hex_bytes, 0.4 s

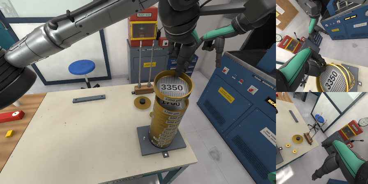R 275 214 440, 1 100 -1, -64 1 77, 96, tips 15 -12 123, 24 105 124, 6 106 125, -10 40 66, -21 39 60. L 127 182 290, 0 100 0, -56 0 -83, 0, tips 15 -39 124, 23 -52 125, 6 -52 125, -10 -43 56, -22 -42 51. Base. Camera 1322, 1 67 74, 100 -2 0

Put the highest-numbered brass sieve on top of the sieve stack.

80080080080080080000080080080080080080080080080080080080080080080086A79B87380280A81AFFF800800800800800800800800800800800800800800800800800800
